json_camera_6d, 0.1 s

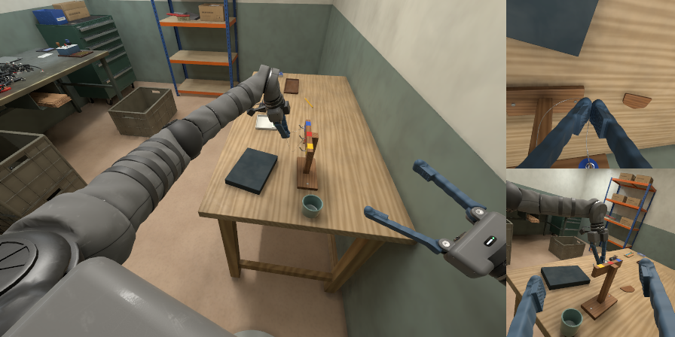R 285 43 410, -52 -55 65, 75 -66 4, 124. L 132 -140 832, 36 54 76, 18 -84 51, 0. Camera 1430, 0 -71 -70
{"right": {"position": [0.285, 0.043, 0.410], "rotation": [-0.406, -0.513, -0.756, 0.750, -0.659, 0.045], "gripper": 0.124}, "left": {"position": [0.132, -0.140, 0.832], "rotation": [-0.917, 0.043, 0.397, 0.181, -0.842, 0.508], "gripper": 0.000}}

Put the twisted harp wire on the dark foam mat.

{"right": {"position": [0.285, 0.043, 0.410], "rotation": [-0.406, -0.514, -0.755, 0.751, -0.659, 0.044], "gripper": 0.124}, "left": {"position": [0.114, -0.164, 0.808], "rotation": [-0.890, -0.133, 0.436, 0.326, -0.854, 0.406], "gripper": 0.000}}
